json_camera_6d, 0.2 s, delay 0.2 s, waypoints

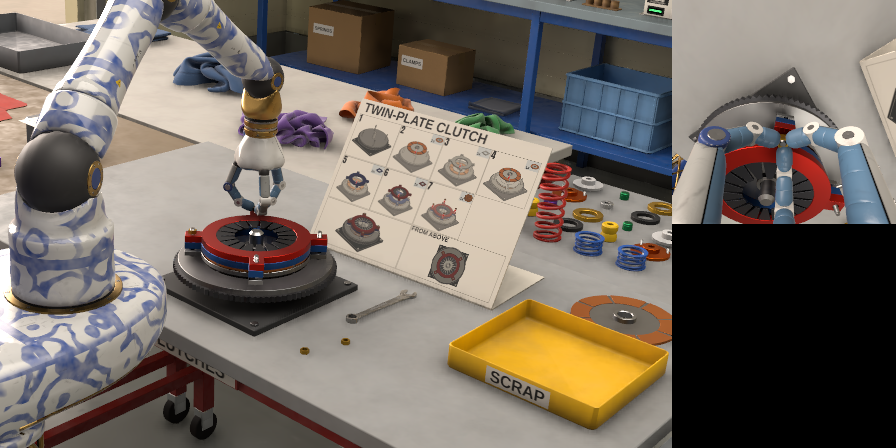R -144 -23 1957, -7 93 37, 97 15 -19, 9, tips 0 -13 131, 10 5 131, -10 6 132. Base. Camera 822, 6 -93 -37
{"arm": {"position": [-0.144, -0.023, 1.957], "rotation": [0.229, -0.348, 0.909, 0.971, 0.145, -0.189], "gripper": 0.009, "thumb": [0.000, -0.013, 0.131], "index": [0.010, 0.005, 0.131], "middle": [-0.010, 0.006, 0.132]}, "base": [0.000, 0.000, 0.000]}

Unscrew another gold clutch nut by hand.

{"arm": {"position": [-0.144, -0.022, 1.957], "rotation": [-0.299, -0.371, 0.879, 0.952, -0.051, 0.302], "gripper": 0.000, "thumb": [0.000, -0.010, 0.129], "index": [0.005, 0.003, 0.128], "middle": [-0.004, 0.003, 0.128]}, "base": [0.000, 0.000, 0.001]}
